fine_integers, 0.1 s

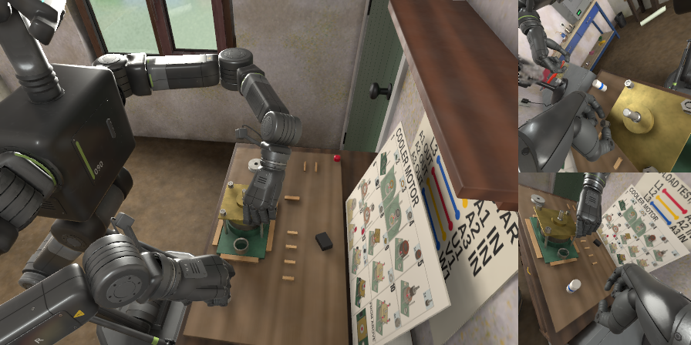R 394 -274 164, -1 0 -100, 82 58 -1, 9, tips 17 30 106, 18 65 108, 6 43 74, -10 40 66, -21 39 59. L 457 -44 102, 11 -4 -99, 40 92 1, 9, tips 17 -30 106, 18 -64 108, 7 -44 74, -10 -40 66, -21 -39 59. Base. Camera 546 -530 744, -13 70 -70, 99 15 -3
39450,-27373,16362,-14453,-27863,89,895,1693,2996,10614,1778,6456,10812,617,4326,7403,-971,4037,6555,-2148,3898,5915,45734,-4388,10232,6157,29645,-238,902,1717,-2999,10614,1795,-6420,10771,659,-4382,7360,-958,-4034,6579,-2139,-3879,5905,0,0,0

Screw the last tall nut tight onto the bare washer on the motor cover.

39455,-27420,16375,-14462,-27866,90,910,1695,2989,10616,1844,6521,10811,616,4330,7355,-973,4040,6542,-2101,3902,5882,45752,-4453,10379,71,30226,61,911,1710,-2992,10615,1772,-6440,10764,660,-4415,7339,-958,-4034,6586,-2129,-3874,5947,-5,-10,0
